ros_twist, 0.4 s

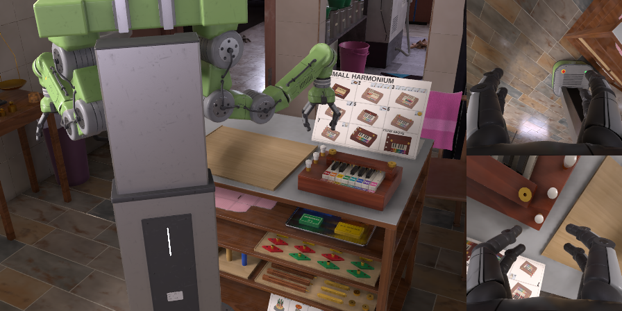R 261 -578 956, -2 0 -100, 19 98 0, 69, tips 18 -43 146, 18 43 147, -18 43 147, -18 -42 147. L 399 348 962, 0 0 -100, 0 -100 0, 126, tips 18 74 147, 18 -74 147, -18 -74 147, -18 74 147. Base. Camera -1388 -15 1715, 88 -13 -45, -16 -99 -4

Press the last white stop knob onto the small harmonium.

right_twist: {linear: {x: -0.003, y: 0.037, z: 0.103}, angular: {x: -0.01, y: -0.05, z: 0.00}}
right_gripper: {position: 0.070}
right_thumb: {thumb_x: 0.000, thumb_y: 0.000, thumb_z: 0.000}
right_index: {index_x: 0.000, index_y: 0.000, index_z: 0.000}
right_middle: {middle_x: 0.000, middle_y: 0.000, middle_z: 0.000}
right_ring: {ring_x: 0.000, ring_y: 0.000, ring_z: 0.000}
left_twist: {linear: {x: 0.000, y: 0.001, z: 0.000}, angular: {x: 0.00, y: 0.00, z: 0.00}}
left_gripper: {position: 0.126}
left_thumb: {thumb_x: 0.000, thumb_y: 0.000, thumb_z: 0.000}
left_index: {index_x: 0.000, index_y: 0.000, index_z: 0.000}
left_middle: {middle_x: 0.000, middle_y: 0.000, middle_z: 0.000}
left_ring: {ring_x: 0.000, ring_y: 0.000, ring_z: 0.000}
cmd_vel: {linear: {x: 0.000, y: 0.000}, angular: {z: 0.000}}
